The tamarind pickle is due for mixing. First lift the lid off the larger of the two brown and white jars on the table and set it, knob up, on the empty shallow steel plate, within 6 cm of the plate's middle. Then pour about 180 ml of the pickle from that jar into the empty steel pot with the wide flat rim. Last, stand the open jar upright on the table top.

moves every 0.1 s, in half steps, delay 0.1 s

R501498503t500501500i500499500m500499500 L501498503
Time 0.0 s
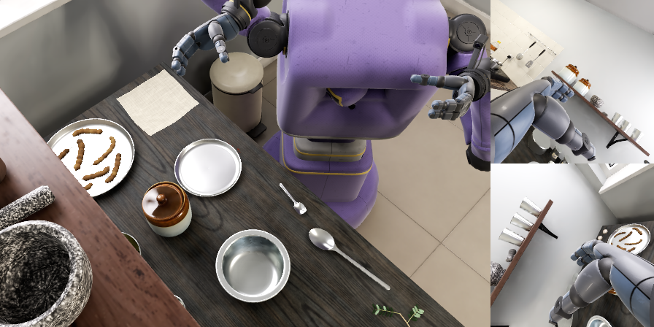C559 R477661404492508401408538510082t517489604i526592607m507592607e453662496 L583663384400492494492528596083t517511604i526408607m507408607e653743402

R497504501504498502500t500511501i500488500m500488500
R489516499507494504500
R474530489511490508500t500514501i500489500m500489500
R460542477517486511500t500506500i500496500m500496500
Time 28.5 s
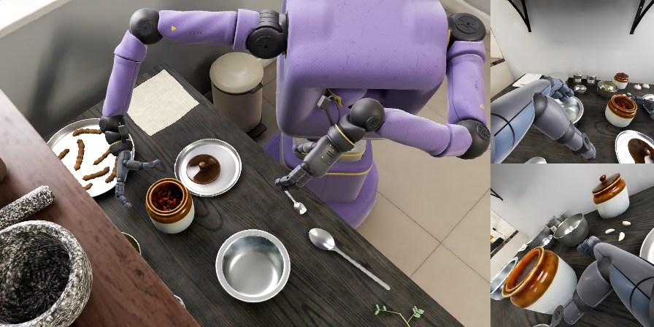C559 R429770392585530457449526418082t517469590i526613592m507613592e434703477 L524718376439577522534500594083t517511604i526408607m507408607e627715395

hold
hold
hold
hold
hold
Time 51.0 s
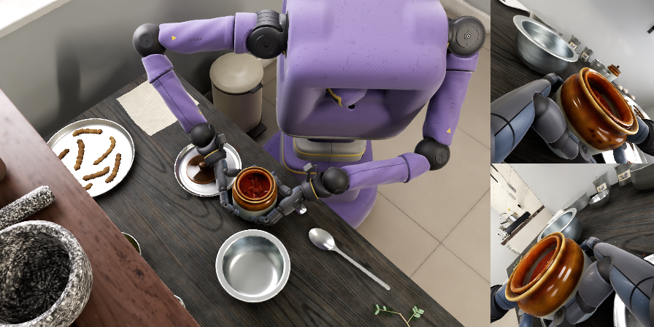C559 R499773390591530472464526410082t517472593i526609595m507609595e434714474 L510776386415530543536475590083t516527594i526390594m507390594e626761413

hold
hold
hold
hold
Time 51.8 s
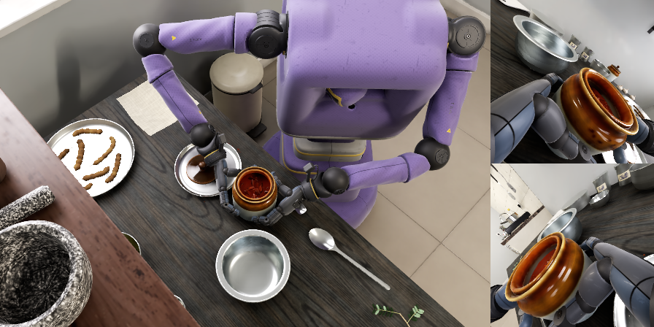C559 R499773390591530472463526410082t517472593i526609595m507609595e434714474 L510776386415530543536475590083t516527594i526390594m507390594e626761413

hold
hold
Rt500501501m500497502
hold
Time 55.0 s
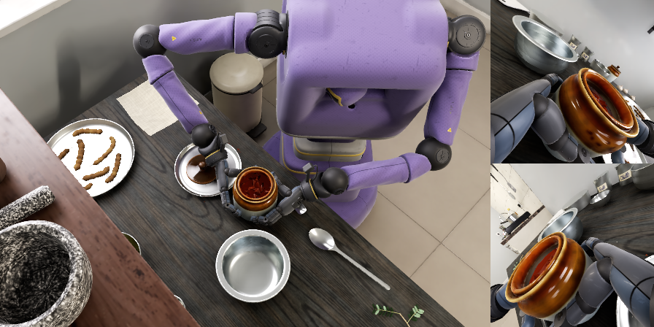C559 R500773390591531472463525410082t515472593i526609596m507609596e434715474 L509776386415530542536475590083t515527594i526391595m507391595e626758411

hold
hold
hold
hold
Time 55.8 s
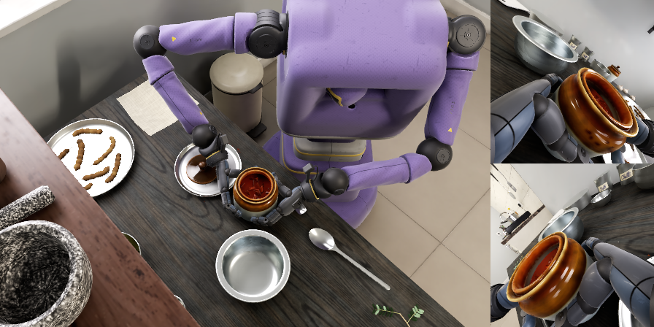C559 R501773389591531472464526410082t514472593i526609596m507609596e434715474 L509776386415530543536475590083t514528593i526391595m507391595e626758411

hold
hold
R512498499 L485496515
R514498499 L483496516e483492498
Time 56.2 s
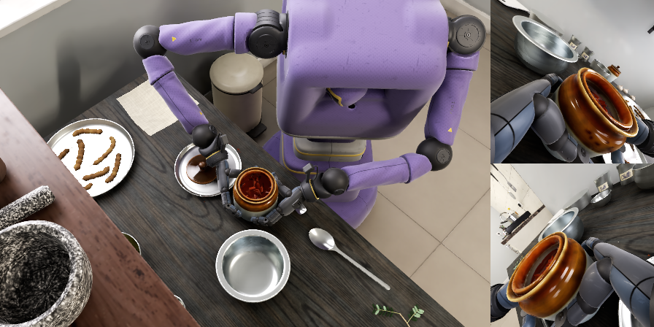C559 R501773389591531472464526410082t514472593i526609596m507609595e434715474 L509776386415530543536475590083t514528593i526391595m507391595e626758411

R514494499 L482492517e483486493
R513488498 L482486517e483488493
R513480498499500497500 L482478517e485488494
R512474499 L482470517e485486494
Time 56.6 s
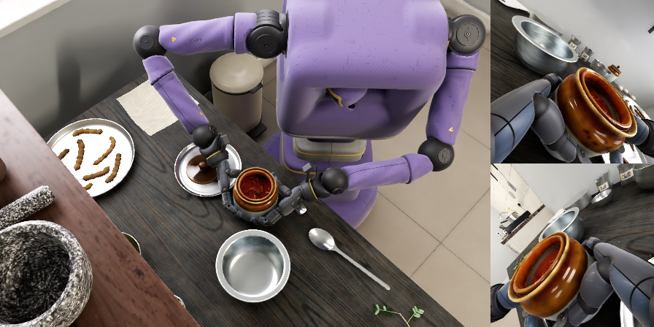C559 R501772389591531472464526410082t512472593i526610595m507610595e434715474 L509776386415530542536474590083t512528593i526390594m507390594e626756409

R511470501 L483464518e485484494
R508470502 L485466519e485484494
L486474518
R506488501 L485484515
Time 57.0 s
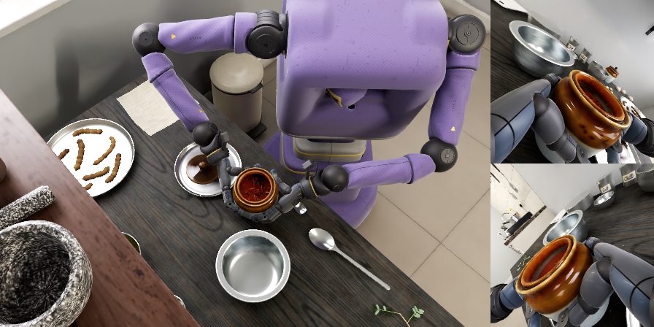C559 R502768389591530473465526410082t511472592i526610595m507610595e433713474 L509771386415530543536474590083t511528593i526390594m507390594e627752407

L485488515
hold
R505492503
hold
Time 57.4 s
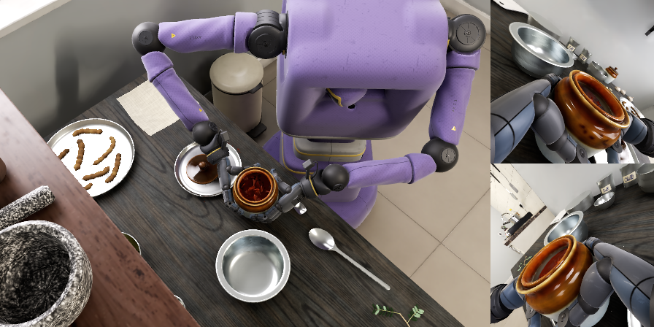C559 R502767389591530473465526410082t511472592i526610595m507610595e433712474 L509771386415530543536474590083t511528593i526390594m507390594e627752406

hold
hold
hold
hold
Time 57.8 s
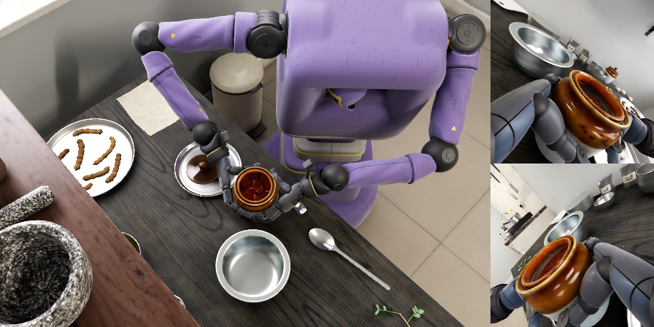C559 R502767389591530473465526410082t511472592i526610595m507610595e433712474 L509771386415530543536474590083t511528593i526390594m507390594e627752406

hold
hold
hold
hold
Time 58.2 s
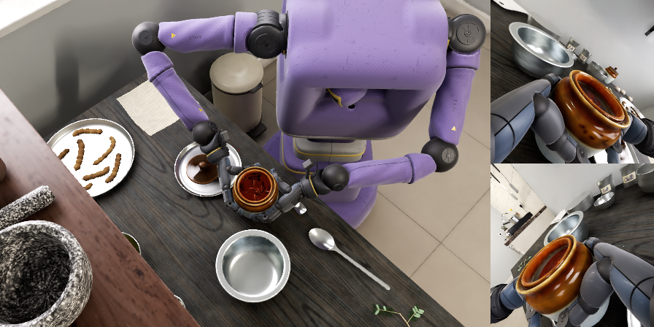C559 R502767389591530473465526410082t511472592i526610595m507610595e433712474 L509771386415530543536474590083t511528593i526390594m507390594e627752406

hold
hold
hold
hold
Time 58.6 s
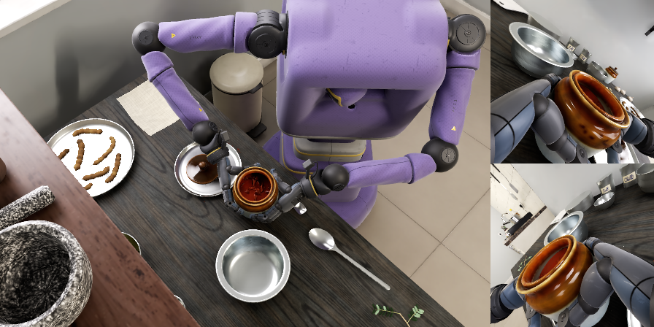C559 R502767389591530473465526410082t511472592i526610595m507610595e433712474 L509771386415530543536474590083t511528593i526390594m507390594e627752406

hold
hold
hold
hold
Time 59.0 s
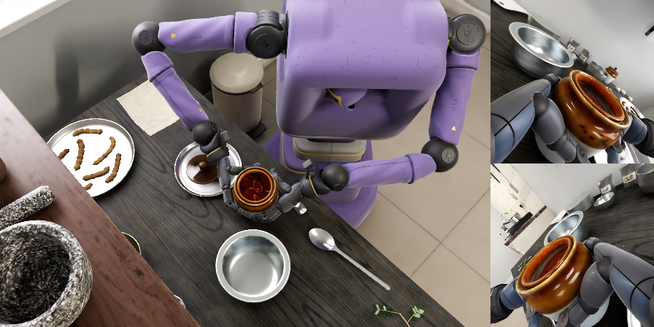C559 R502767389591530473465526410082t511472592i526610595m507610595e433712474 L509771386415530543536474590083t511528593i526390594m507390594e627752406

hold
hold
hold
hold
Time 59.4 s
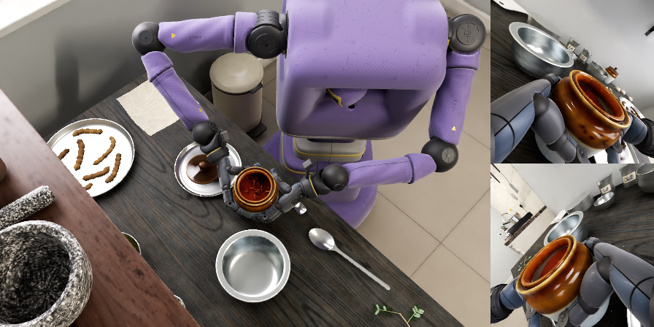C559 R502767389591530473465526410082t511472592i526610595m507610595e433712474 L509771386415530543536474590083t511528593i526390594m507390594e627752407

hold
hold
hold
hold
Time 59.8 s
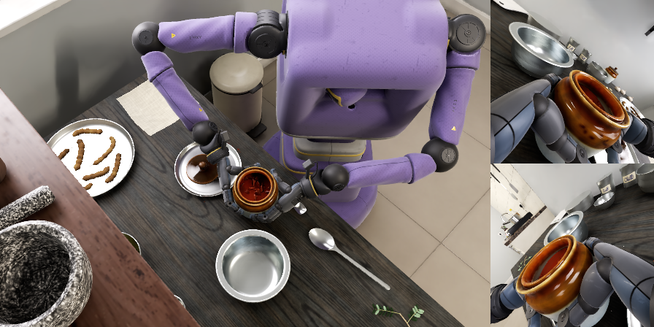C559 R502767389591530473465526410082t511472592i526610595m507610595e433712474 L509771386415530543536474590083t511528593i526390594m507390594e627752407

hold
hold
hold
hold
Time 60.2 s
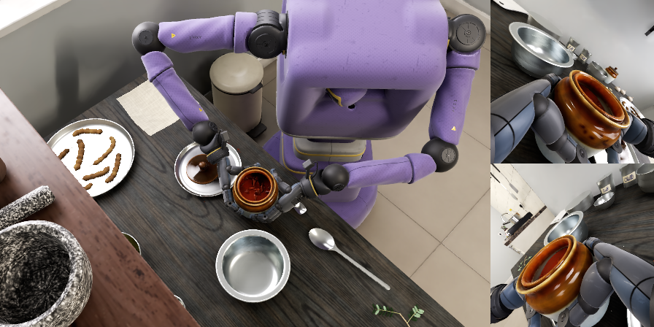C559 R502767389591530473465526410082t511472592i526610595m507610595e433712474 L509771386415530543536474590083t511528593i526390594m507390594e627752407

hold
hold
hold
hold
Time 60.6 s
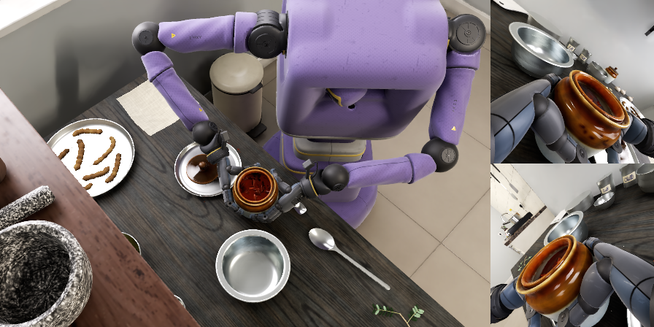C559 R502767389591530473465527410082t511472592i526610595m507610595e433712474 L509771386415530543536474590083t511528593i526390594m507390594e627752406

hold
hold
hold
hold
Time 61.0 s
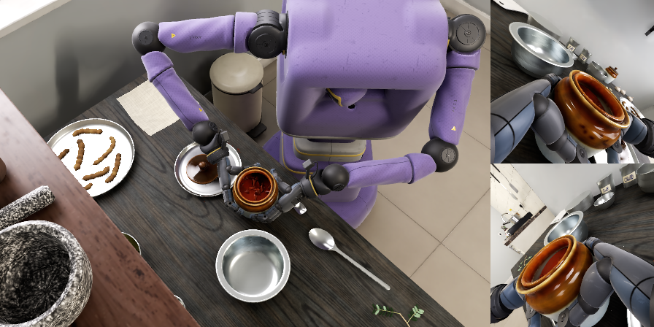C559 R502767389591530473465527410082t511472592i526610595m507610595e433712474 L509771386415530543536474590083t511528593i526390594m507390594e627752407

hold
hold
hold
hold
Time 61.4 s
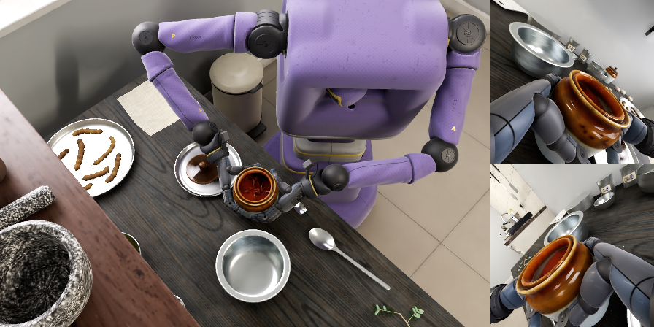C559 R502767389591530473465527410082t511472592i526610595m507610595e433712474 L509771386415530543536474590083t511528593i526390594m507390594e627752407

hold
hold
hold
hold
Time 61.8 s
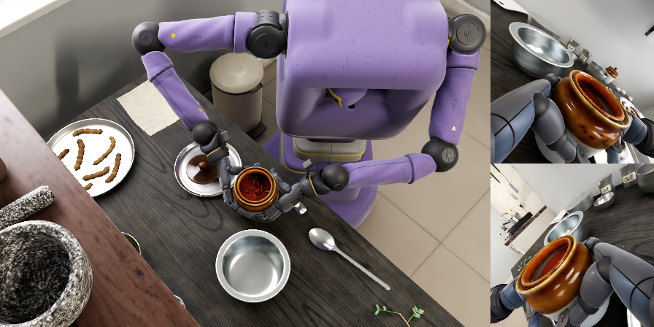C559 R502767389591530473465526410082t511472592i526610595m507610595e433712474 L509771386415530543536474590083t511528593i526390594m507390594e627752406

hold
hold
hold
hold
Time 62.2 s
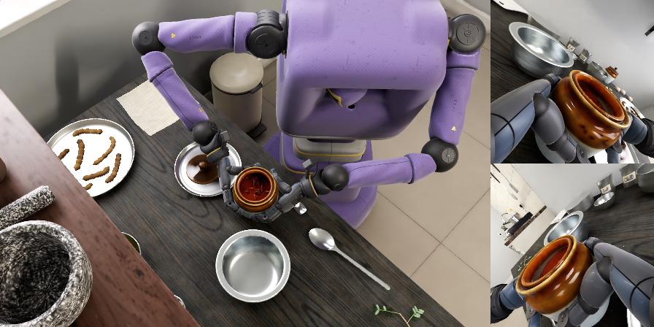C559 R502767389591530473465527410082t511472592i526610595m507610595e433712474 L509771386415530543536474590083t511528593i526390594m507390594e627752407

hold
hold
hold
hold
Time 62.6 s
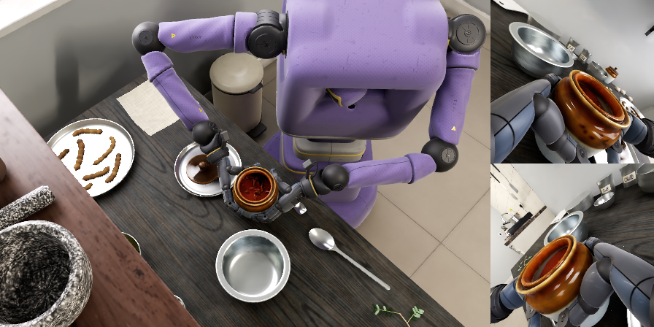C559 R502767389591530473465527410082t511472592i526610595m507610595e433712474 L509771386415530543536474590083t511528593i526390594m507390594e627752407

hold
hold
hold
hold
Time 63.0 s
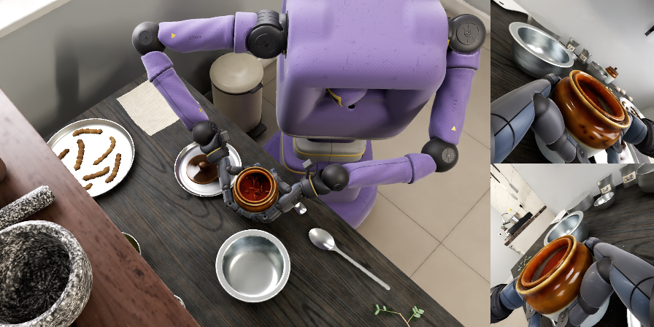C559 R502767389591530473465527410082t511472592i526610595m507610595e433712474 L509771386415530543536474590083t511528593i526390594m507390594e627752407

hold
hold
hold
hold
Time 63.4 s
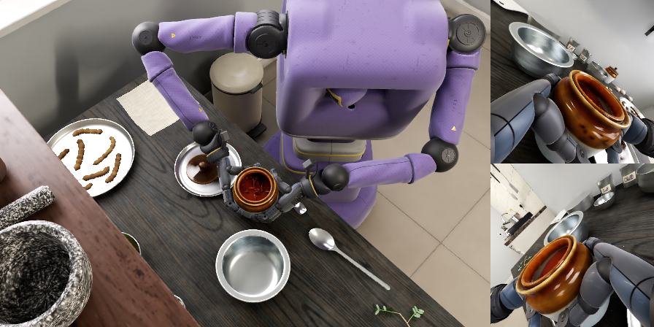C559 R502767389591530473465527410082t511472592i526610595m507610595e433712474 L509771386415530543536474590083t511528593i526390594m507390594e627752407

hold
hold
hold
hold
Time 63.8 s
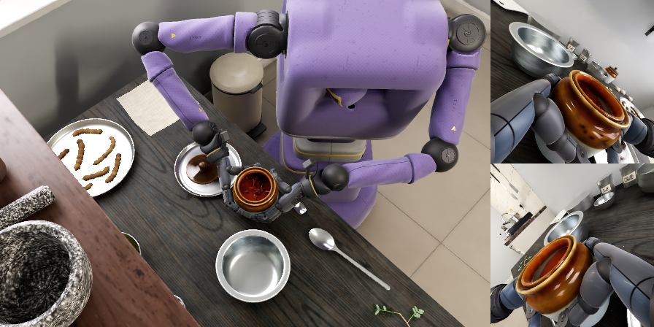C559 R502767389591530473465527410082t511472592i526610595m507610595e433712474 L509771386415530543536474590083t511528593i526390594m507390594e627752407

hold
hold
hold
hold
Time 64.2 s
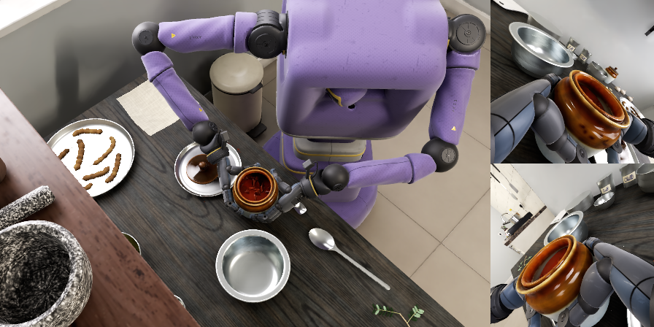C559 R502767389591530473465527410082t511472592i526610595m507610595e433712474 L509771386415530543536474590083t511528593i526390594m507390594e627752407

hold
hold
hold
R506486501 L484482517
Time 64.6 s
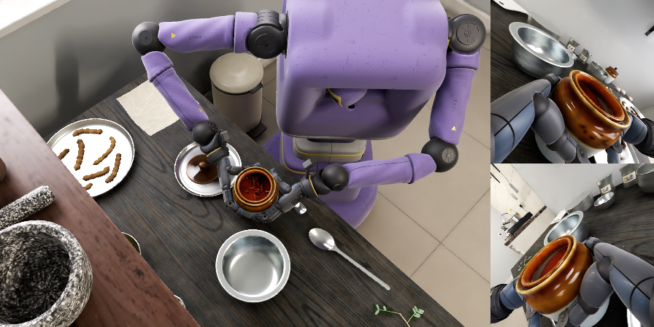C559 R502767389591530473465526410082t511472592i526610595m507610595e433712474 L509771386415530543536474590083t511528593i526390594m507390594e627752407

R509478500500500500500 L482474517500498500500e481492497
R510470498 L482466517e480486494
R512466499500498500500 L481462519500498500500e480486494
R511460501500496500500 L480454521500496500500e479480493
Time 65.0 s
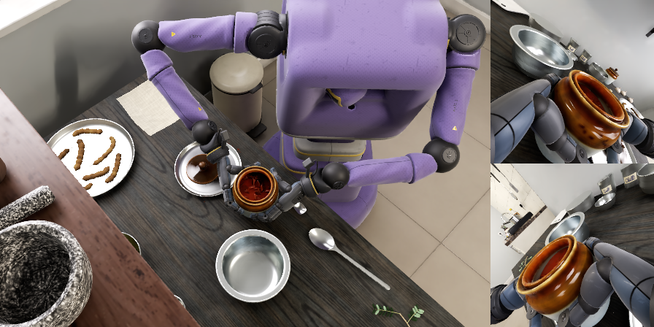C559 R502765388592530473465527410082t510472592i526610595m507610595e433711474 L509769385414530542535473590083t511528593i526390594m507390594e627750405

R511456501498496499500 L480450521500496500500e481472490
R510452498501496498500 L478448520502496501500e480468487
R509452496503494499500 L479448518504494500500e478464486
R509454491503492499500 L479448514504492500500e477460488
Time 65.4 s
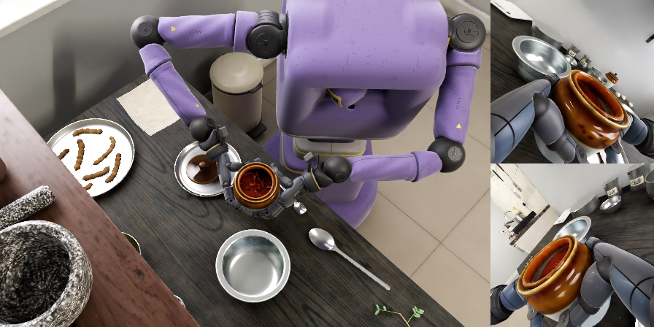C559 R503757387593530477469529410082t509472592i526611595m507611595e434707475 L509761384413530539531472591083t510528592i526389594m507389594e628744402

R510456489504492497500 L479450509503492499500e474460489
R512460490505492498500 L479454509505494498500e475468491
R513462489505494498500 L480456508505494498500e475474496
R514464491504494500500 L482460509504494500500e475476496
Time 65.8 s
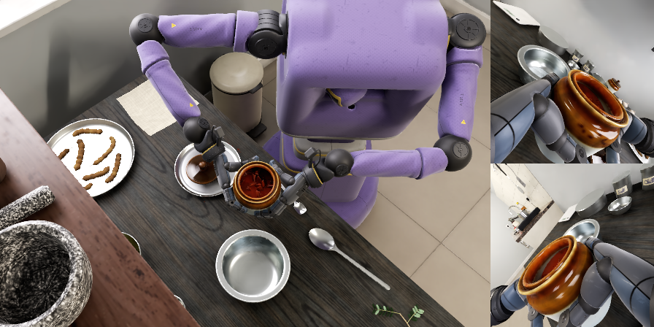C559 R503749383595529487477534409082t509472592i526611595m507611595e434704472 L509753381410529534523466591083t510528593i526389594m507388594e628736399

R514468494503496499500 L481464510503496499500e475472496
R514474496502498501500 L480472512503498499500e477474497
R514478499502498501500 L481476515500498500500e477476497
L482482517
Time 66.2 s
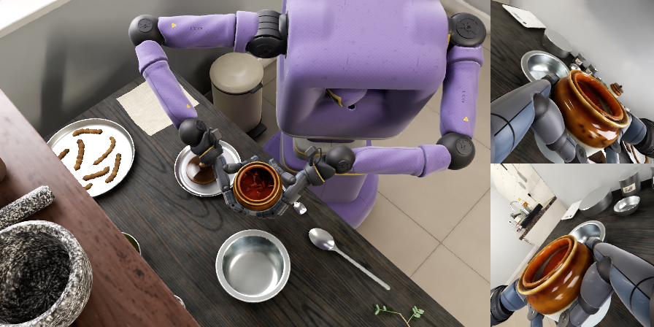C559 R503745380596528491481536409082t509472592i526611595m507611595e434703470 L509749379409529531519464591083t510527593i526388594m507388594e627732398

L481484519
L480486521500502500500
hold
hold
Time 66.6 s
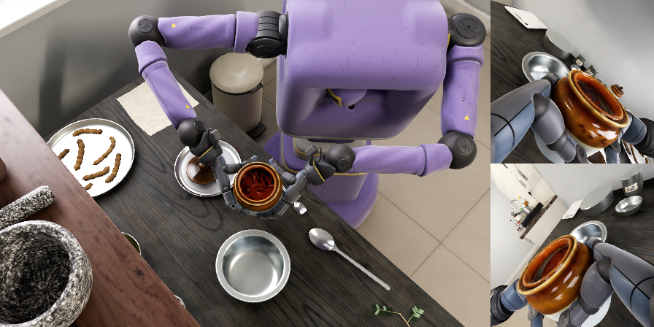C559 R503745380596528492482537409082t509472592i526611595m507611595e434703470 L509748378409529530518463591083t510528593i526388594m507388594e627731397

hold
hold
hold
hold
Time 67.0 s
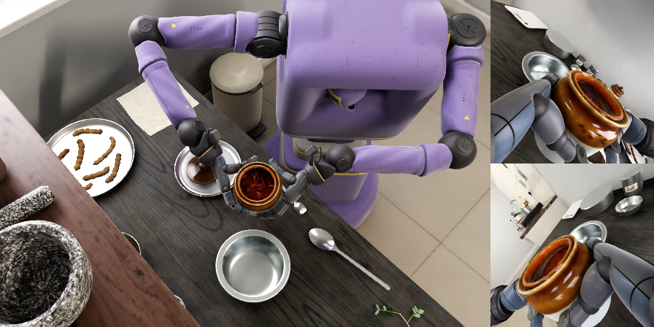C559 R503745380596528492482537409082t509472592i526611595m507611595e434703470 L509748378409529530518463591083t510528593i526388594m507388594e627731397

hold
hold
hold
hold
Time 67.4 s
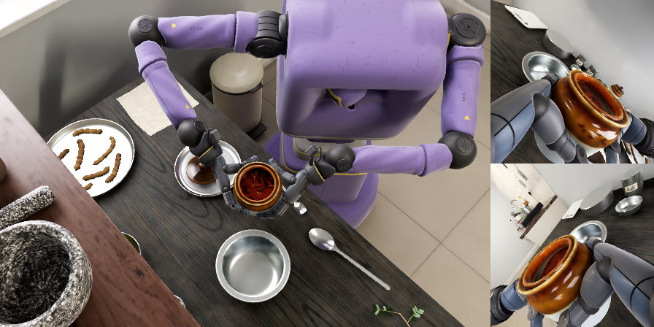C559 R503745380596528492482537409082t509472592i526611595m507611595e434703470 L509748378409529530518463591083t510528593i526388594m507388594e627731397

hold
hold
hold
hold
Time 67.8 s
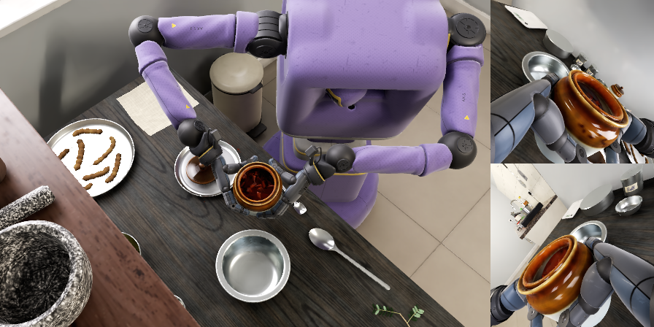C559 R503745380596528492482537409082t509472592i526611595m507611595e434703470 L509748378409529530518463591083t510528593i526388594m507388594e627731397

hold
hold
hold
hold
